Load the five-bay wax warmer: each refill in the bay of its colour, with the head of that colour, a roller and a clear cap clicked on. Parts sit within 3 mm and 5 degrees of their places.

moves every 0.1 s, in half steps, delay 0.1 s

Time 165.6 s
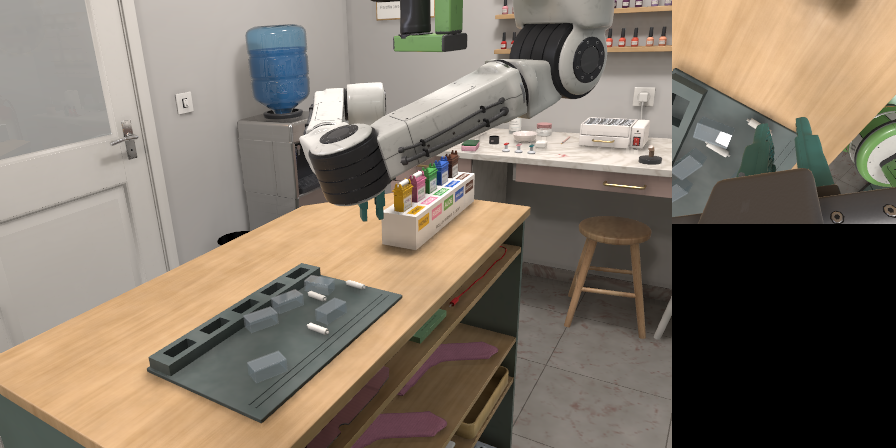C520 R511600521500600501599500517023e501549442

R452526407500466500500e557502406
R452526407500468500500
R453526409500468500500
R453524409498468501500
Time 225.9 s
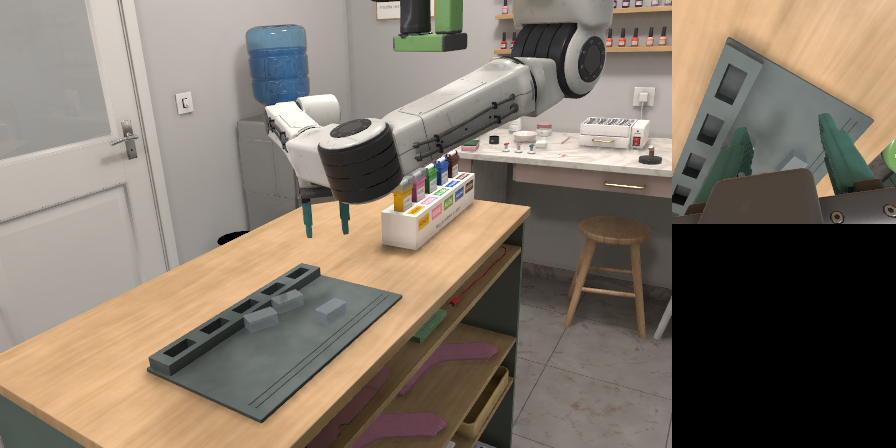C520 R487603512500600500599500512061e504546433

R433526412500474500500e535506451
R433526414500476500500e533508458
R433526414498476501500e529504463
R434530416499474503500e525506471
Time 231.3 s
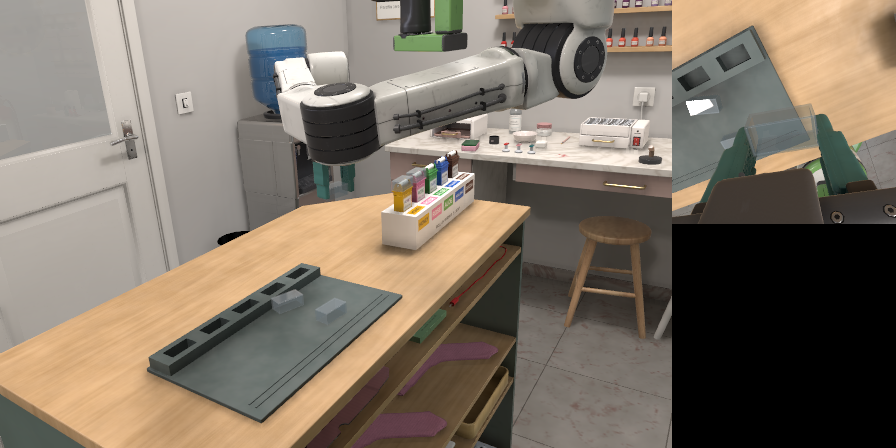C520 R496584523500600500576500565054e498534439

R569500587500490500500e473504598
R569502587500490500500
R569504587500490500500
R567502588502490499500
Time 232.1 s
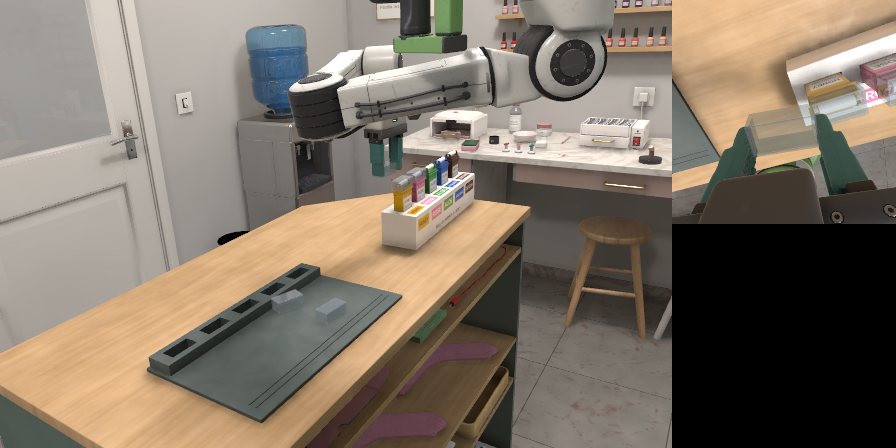C520 R526585561500600499566501575054e491535483

R569502587502490499500e525500606
R569502587500490500500e531496604
R567502588500492500500e539498605
R567504586502492499500e542500595
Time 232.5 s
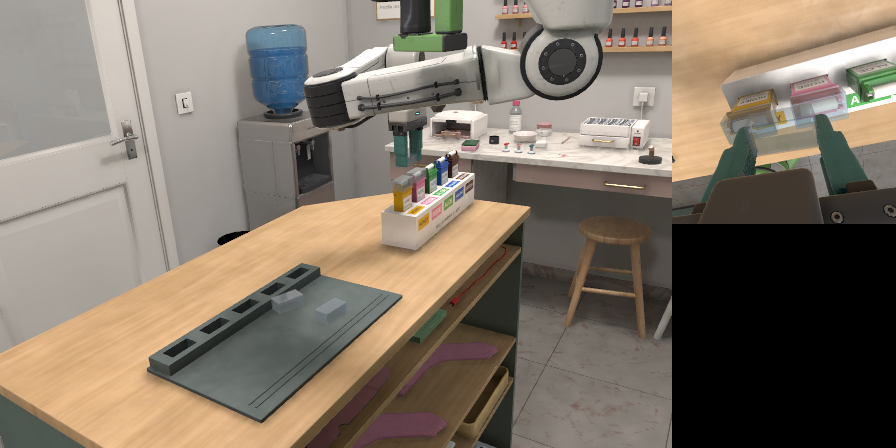C520 R540585580500600499561501579054e497535507

R568506583503492501500e547498591
R564508579503492501500e551502583
R546514560500492500500e539502558
R526516535e525506533
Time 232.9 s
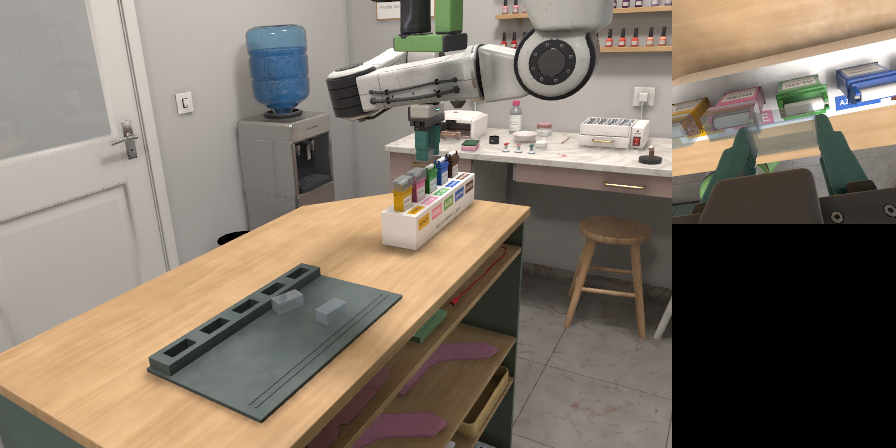C520 R554587597500600500556500583054e507535527

R512510515
hold
hold
hold
R497504497512498493500
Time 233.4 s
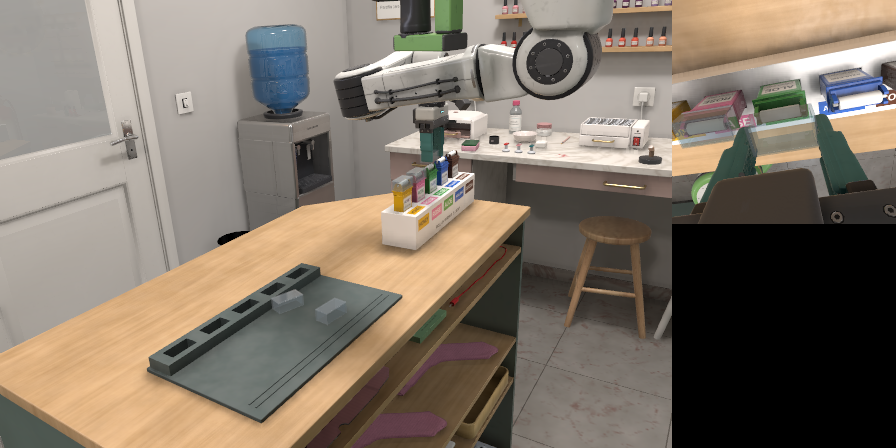C520 R556589600500600500555500584054e510536532

R494510496523498487500
R494512496517500489500
R500510500
R503510503
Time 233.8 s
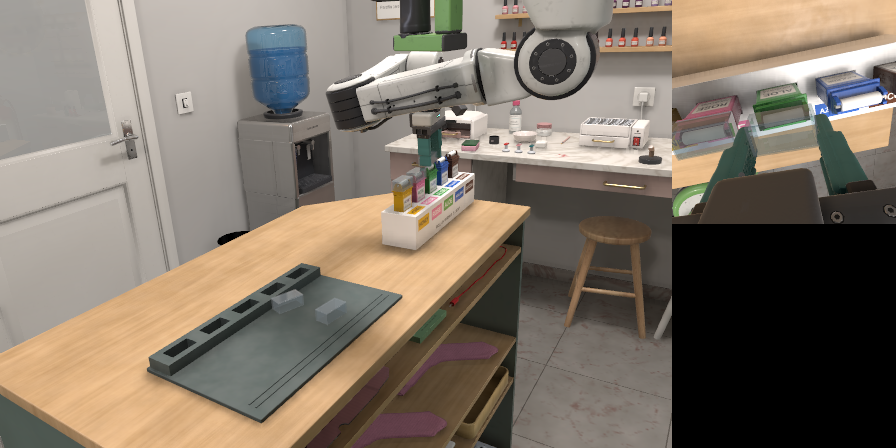C520 R555591599506599510554488583054e507541525

R503508503
R503508501496500501500
R500508500493500505500
R500510500488500509500
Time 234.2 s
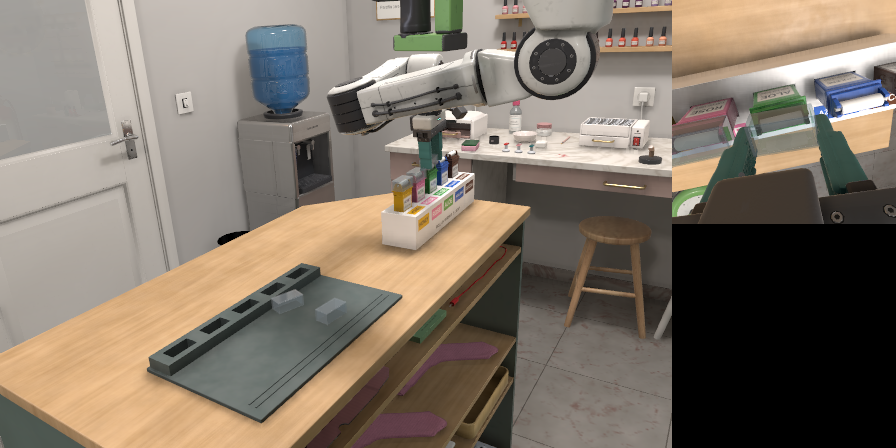C520 R556593600506599509554489584054e507542525

R500510500485500510500
R500514500488500507500
R499518498
R501526497e503508501
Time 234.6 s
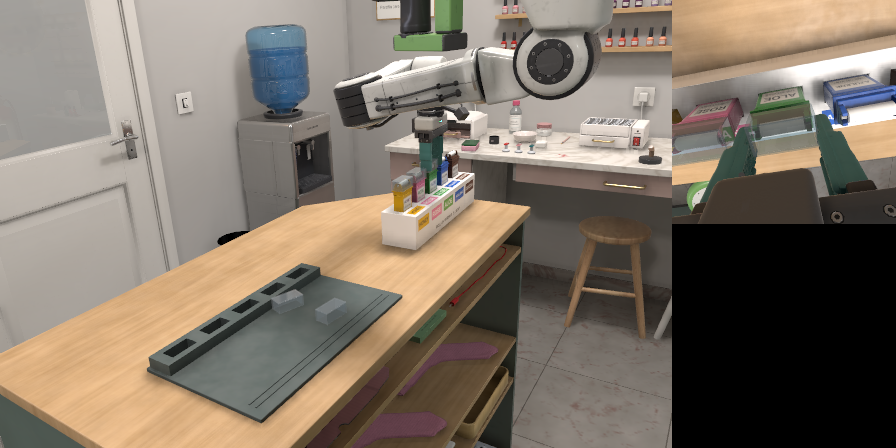C520 R556595600500600500554500584054e511540530

R500532500
R500534500
R500530500
R500518500500500500500
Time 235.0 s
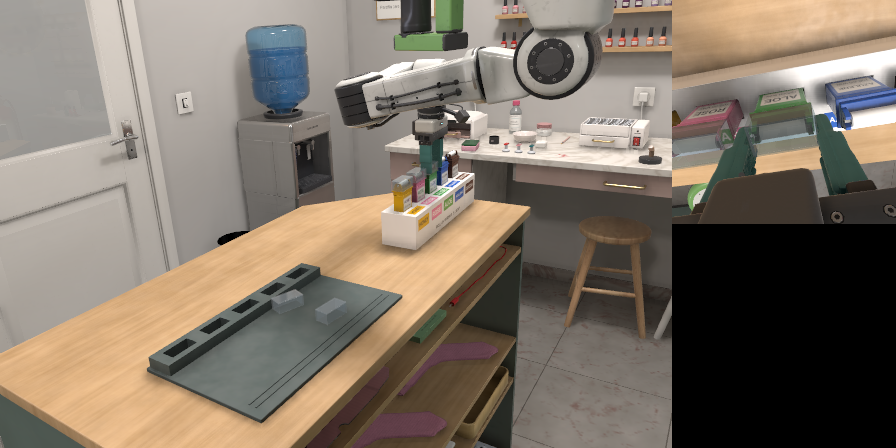C520 R556596600500600500554500584054e511540531

R499504498
R500492500
R500484500
R500484500
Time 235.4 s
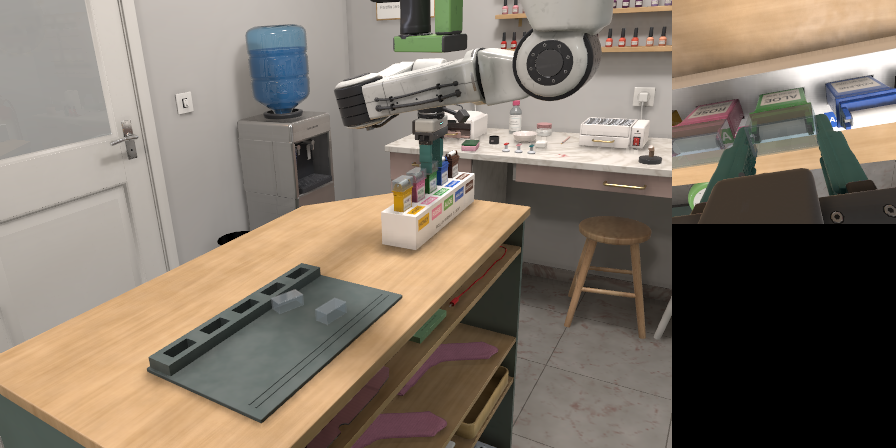C520 R556596600500600500554500584054e511540531

hold
hold
R500506500
R500512500500500500510
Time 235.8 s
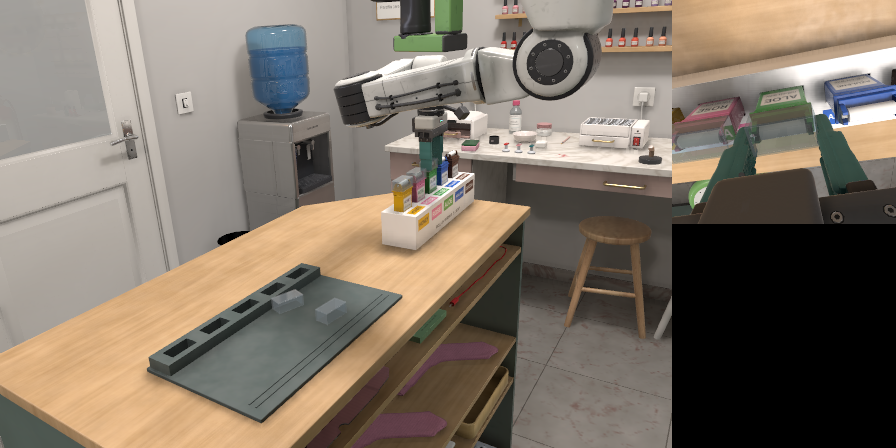C520 R556595600500600500554500584054e510539531

R500510500500500500508
hold
hold
hold
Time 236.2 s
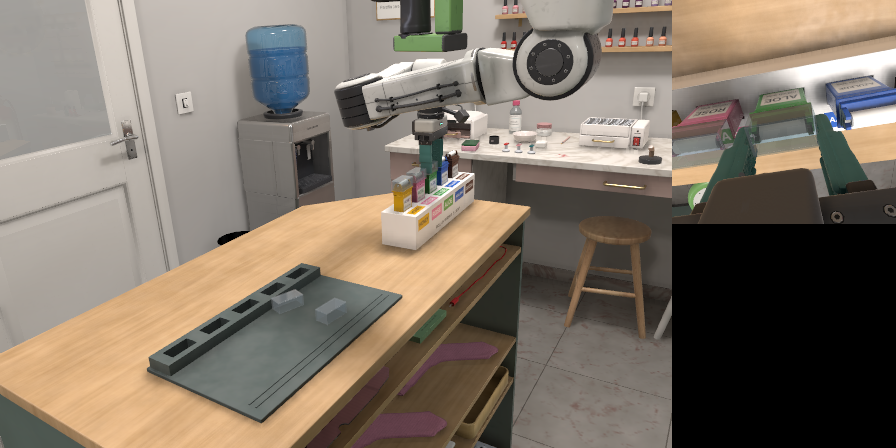C520 R556596600500600500554500584056e511541531

hold
hold
hold
R502484499
R499464498e494474500
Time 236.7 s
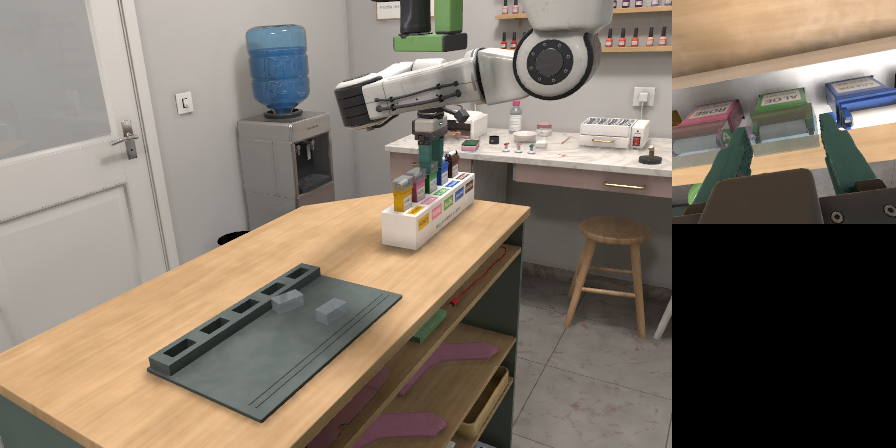C520 R556596600500600500554500584062e511541531

R491436486
R479420472
R459430449500502500500
R444454431500506500500
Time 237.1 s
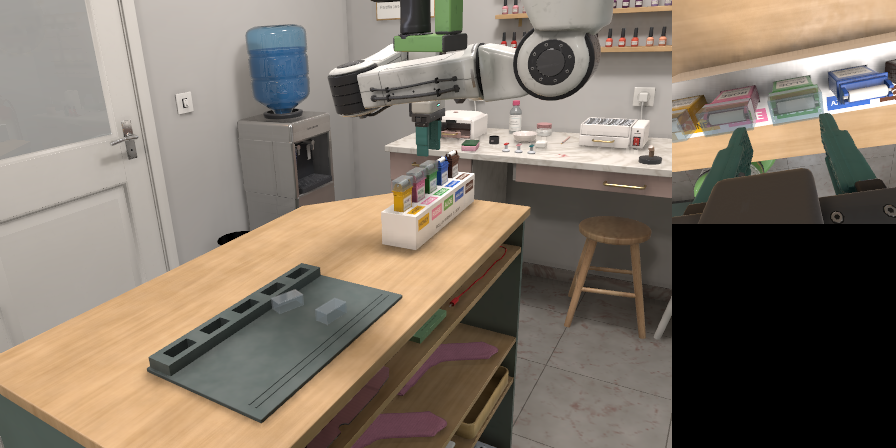C520 R553582596500600500554500584062e508534529

R436478420500508500500e450490412
R433498414498508501500e453496402
R433514414498508501500
R434522416497510499500
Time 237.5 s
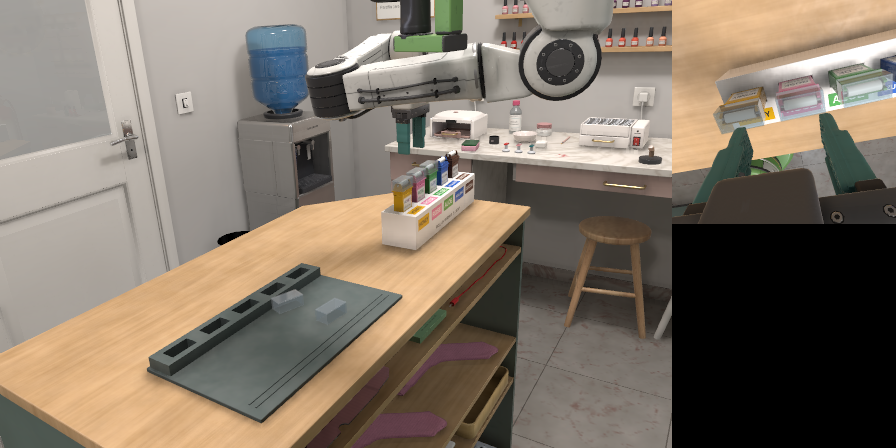C520 R539579579500600501559500581062e498532511

R434528416499510498500
R434532416500508500500e483520391
R437534417498508501500e488514394
R437536419498508501500e495514397
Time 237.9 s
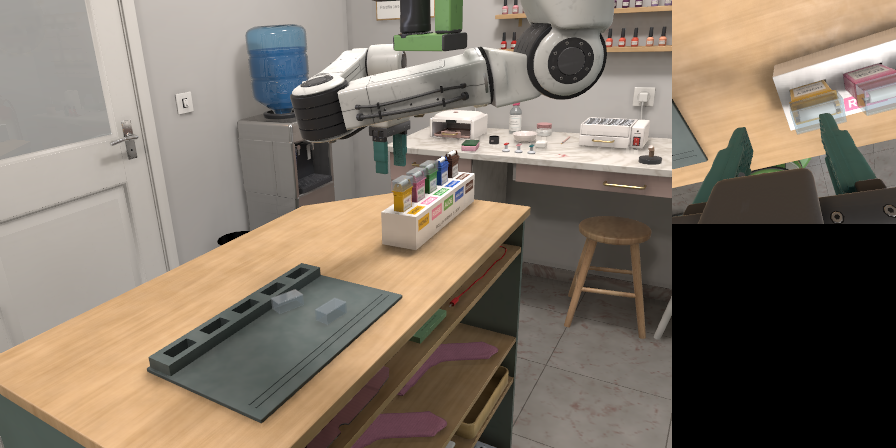C520 R525585561500600501564500577062e492537488

R436538420500508500500e503518394
R436536420500508500500e508512397
R437536419500510500500
R437536419498510501500
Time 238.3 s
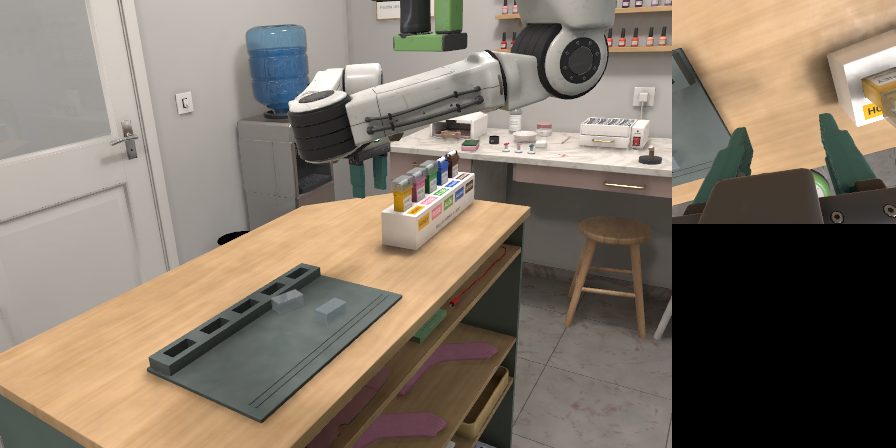C520 R511593543500600500569499572062e493540466

R436536420498508501500
R436538420500508500500
R435536418500508500500e530504416
R437536417500508500500e531498424
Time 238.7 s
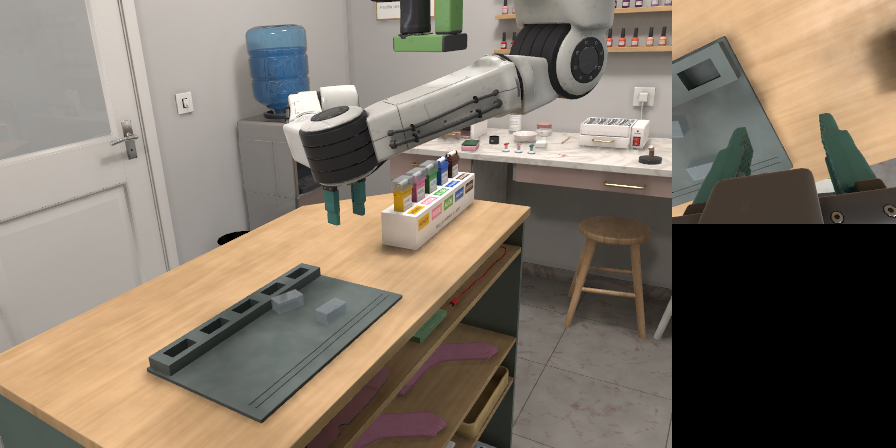C520 R498601526500600500574499568062e498543446

R436536420500508500500
R436538420500508500500
R437538419499510503500
R437536419499510503500e529500453
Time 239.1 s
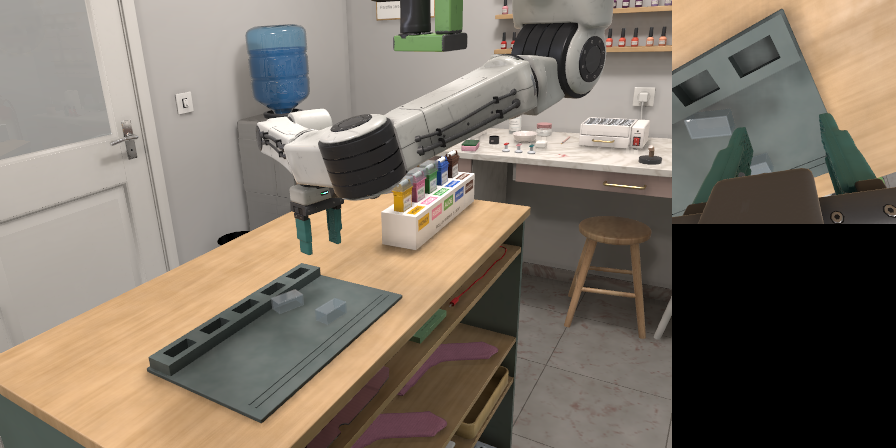C520 R484609509501600500578499563062e505544431

R439538423500508500500e526504462
R443540429500508500500e523508470
R459536449e515510484
R476528471500504500500
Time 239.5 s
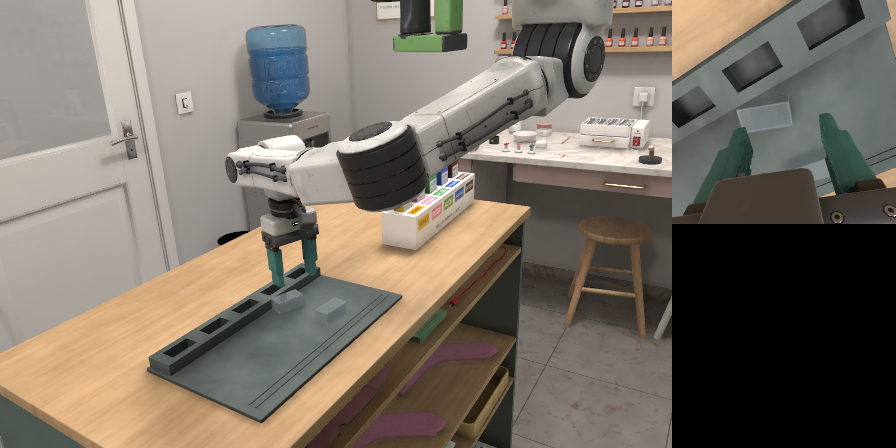C520 R472618493500600500582500558062e511545422

R491516486
hold
hold
hold
hold
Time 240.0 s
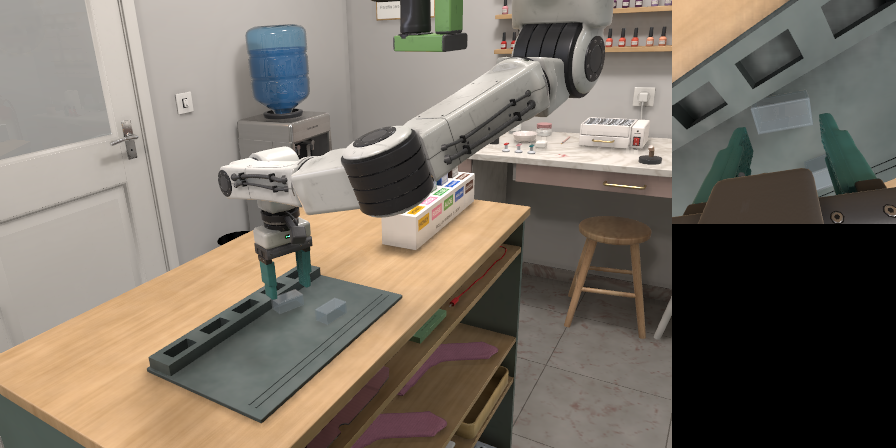C520 R470621490501600500582499557062e512546421

hold
R501498502
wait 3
R499508503
R500518504
R499528503
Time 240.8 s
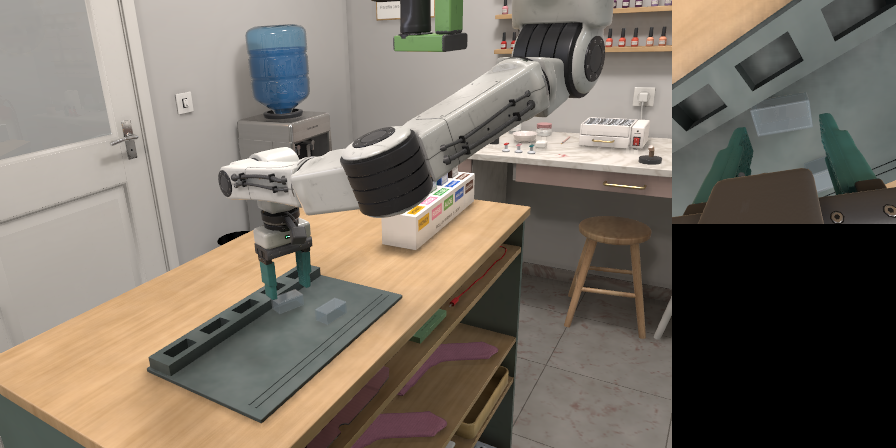C520 R470622491501600500582499557062e512547422

R500532500
R500530500
R501520502
R500508500
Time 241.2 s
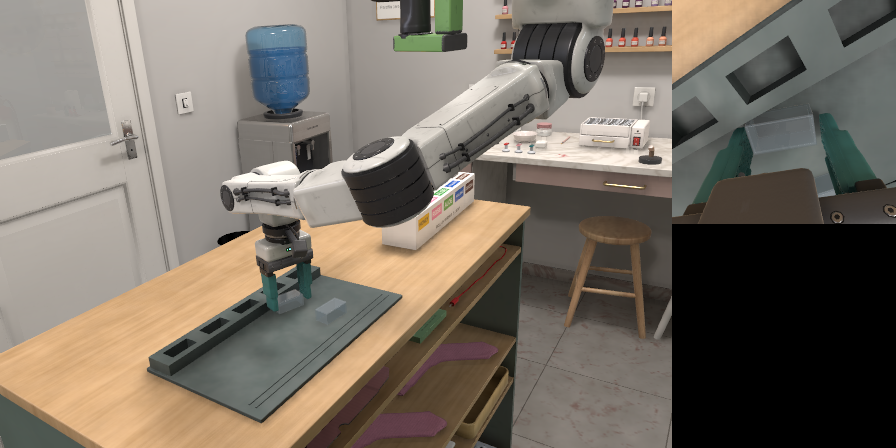C520 R469628491501600500582499557062e512551423

hold
R499500498
R500500500500500500460
R500500500500500500460
R500500500500500500460
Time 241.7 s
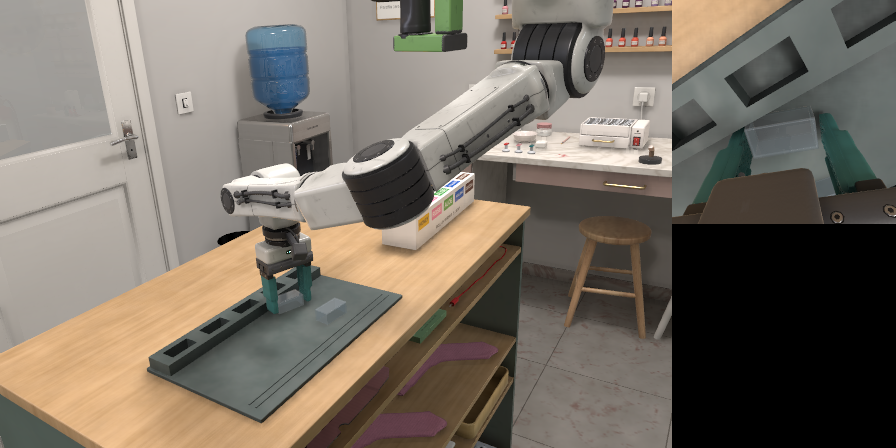C520 R469629491501600500582499557062e512551423

hold
R502498499500500500460
R502498499500500500490
R500500500500500500490
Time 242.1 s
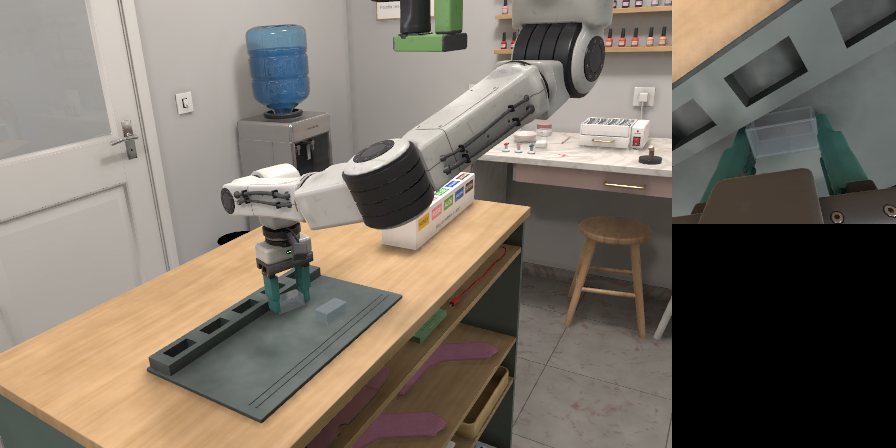C520 R470629491501600500582499557054e512551423

R500500500500500500490
hold
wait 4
R500482500
R501462504
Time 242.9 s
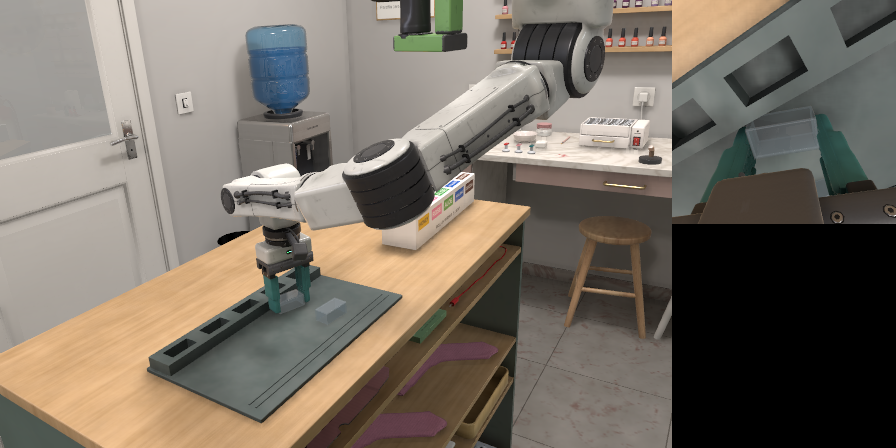C520 R470629491501600500582499557054e512551423

R509436512e490462495
R520416525
R533412541500498500500
R545420556500494500500
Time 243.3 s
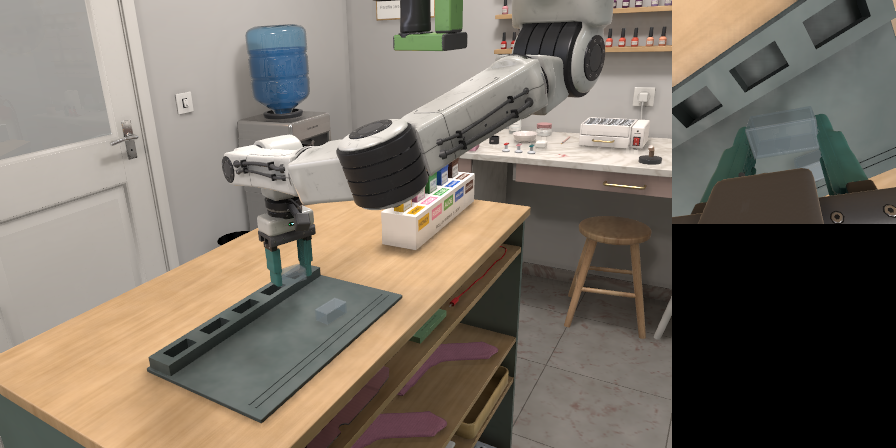C520 R472614495500600500582500557054e511544422

R551430566500492500500
R557440572500494500500e467474542
R561452577500494500500e464476552
R563460581499492498500
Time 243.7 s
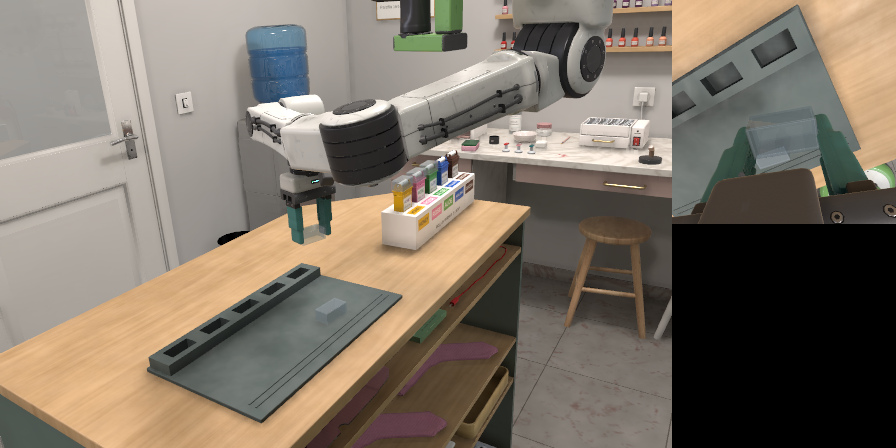C520 R483600509500600500579500561054e505539428

R563466583499492498500
R566468584500494500500
R568474583500494500500e468494580
R566476584502492499500e472492590
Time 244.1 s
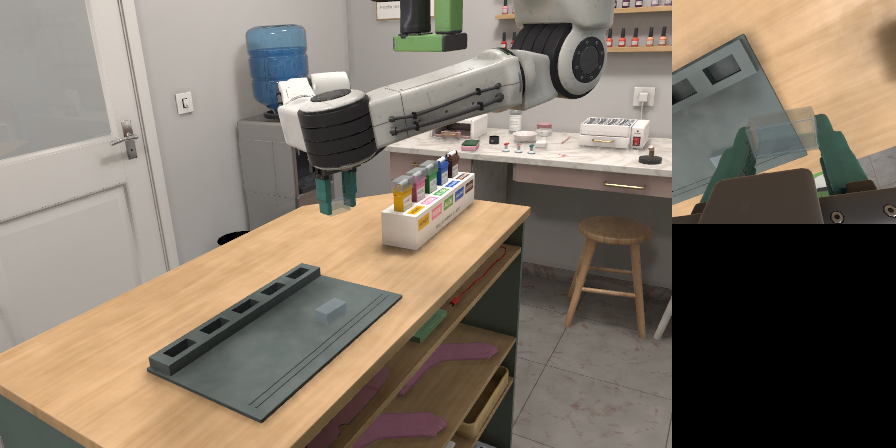C520 R497593527500600500576500565054e498537442

R566478584502492499500e476492595
R567480586500492500500
R567480586500492500500
R567480586500494500500
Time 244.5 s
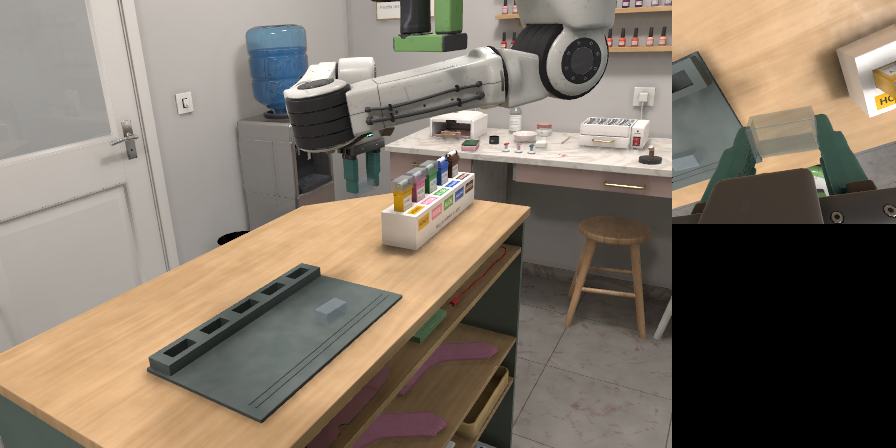C520 R511588545500600499572500570054e492535462

R566480584502494499500e499492605
R567480586502492499500e504486607
R567480586500492500500
R567480586500492500500
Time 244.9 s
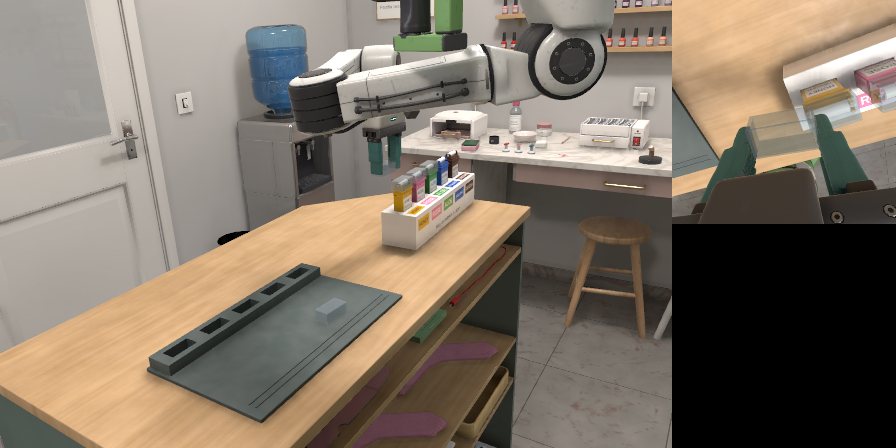C520 R525584563500600500568500573054e491533485

R566478584502494499500
R566480584502494499500e532486601
R567482586500492500500e539480603
R568484585501492502500e543482597
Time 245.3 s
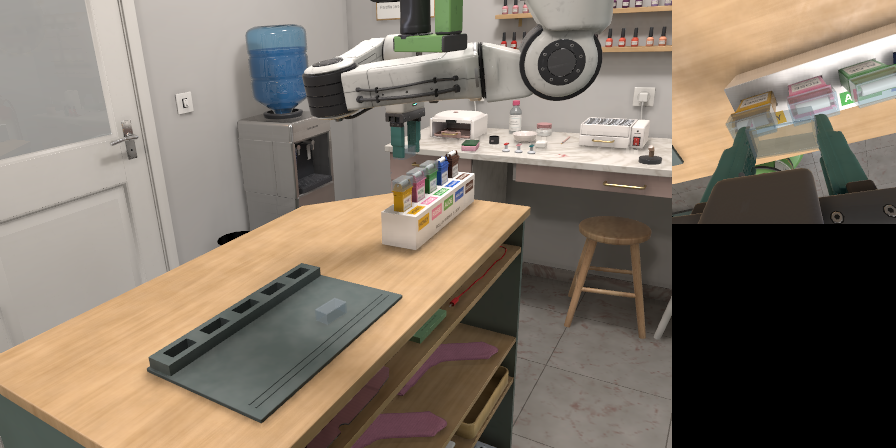C520 R539580582500600499564500577054e497531508

R568488585503492501500e551486596
R567490586502494499500
R567500586502494499500
R566510584500492500500
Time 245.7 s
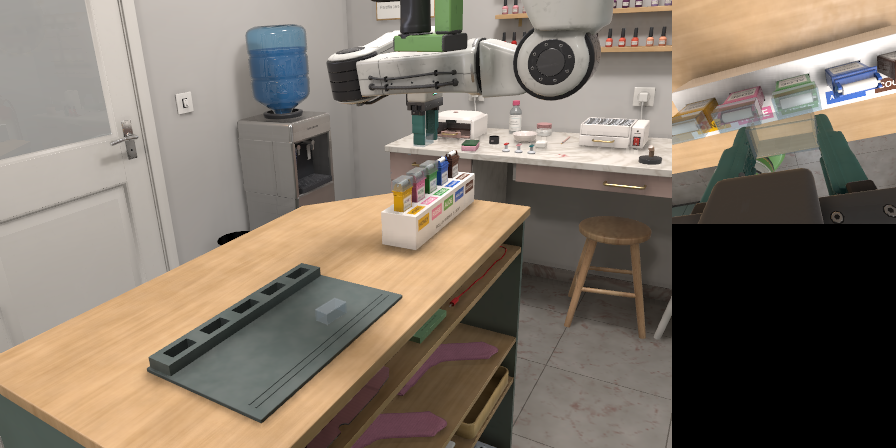C520 R553578600500600499560500580054e507528529

R561532576500492500500e565508570
R549548563502494499500
R529550538503496501500
R513542517
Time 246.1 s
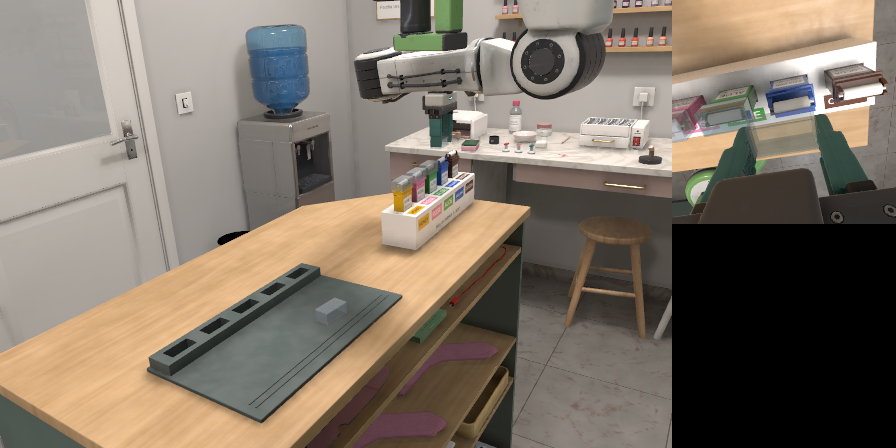C520 R565585615500600499556500583054e521530544

R501524504502498499500
hold
hold
hold
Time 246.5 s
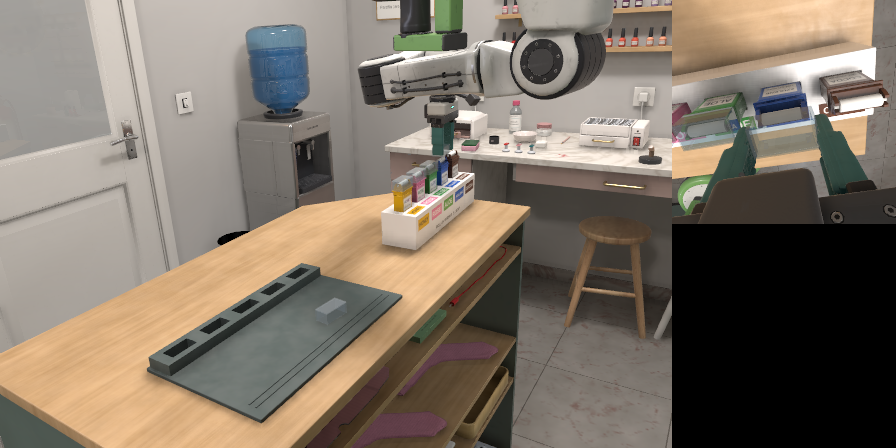C520 R566589616500600500555500584054e523533545

hold
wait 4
R497504497511500494500
R496508495520498486500
R497510497517498489500
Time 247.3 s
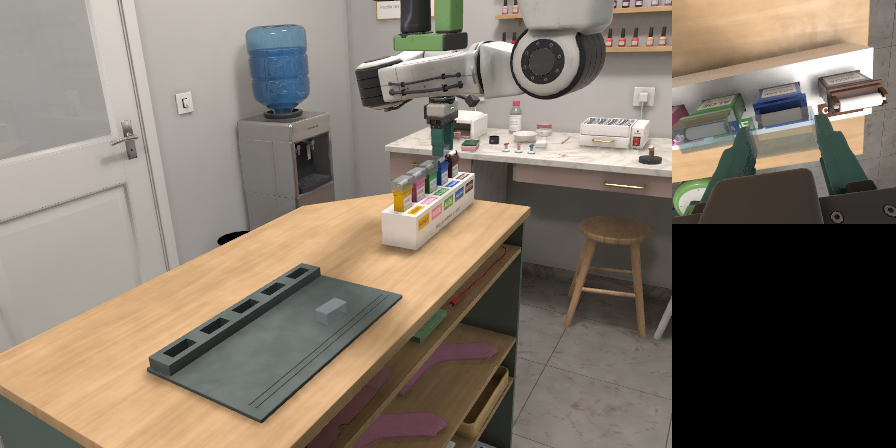C520 R565590616503600505554494584054e521534544

R500510500
R503510501
R501508502
R503508501496500501500
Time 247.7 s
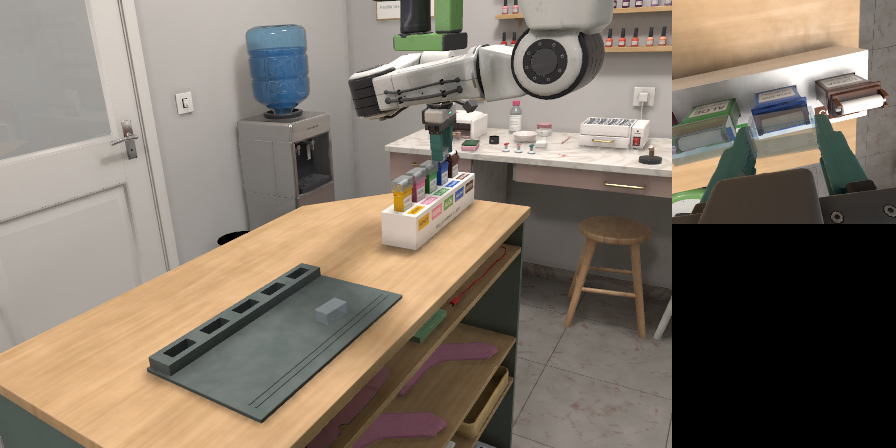C520 R565592616506599511554488584054e518538540

R503508501493500503500
R500510500486500508500
R500510500483500511500
R500514500e519486521
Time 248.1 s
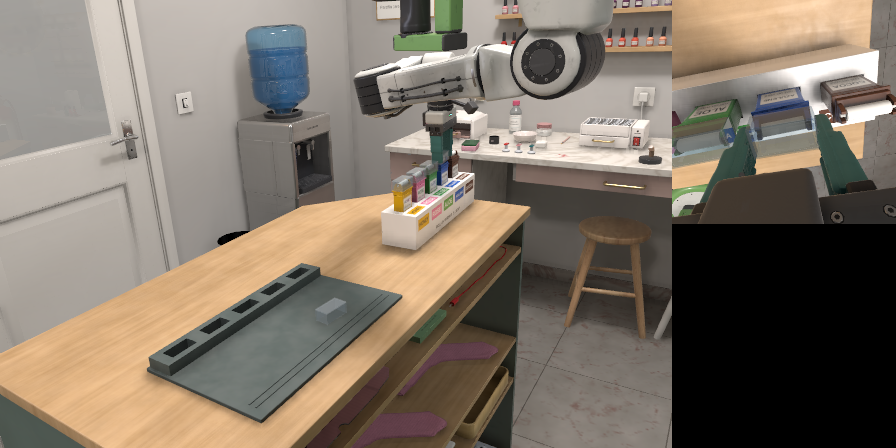C520 R566595616502600501554498584054e522537544

R500518500497500503500e507498506
R499524498
R502532499
R499534498
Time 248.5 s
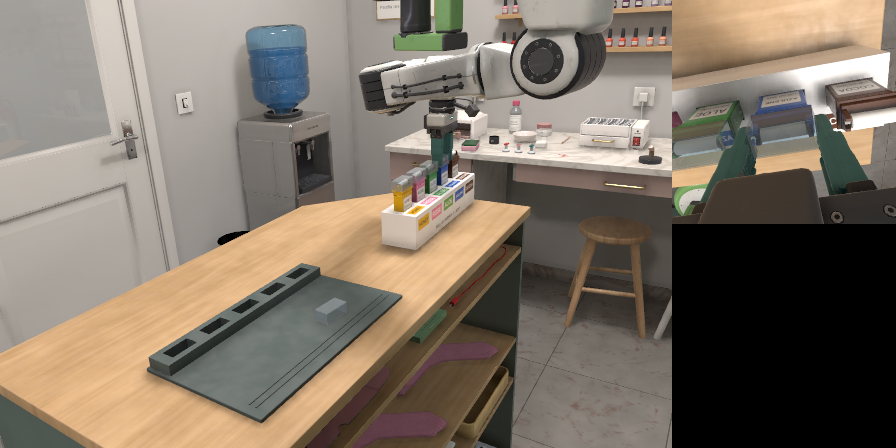C520 R566596616500600501554499584054e523536545

R499530498
R499518498
R499504498
R499492498
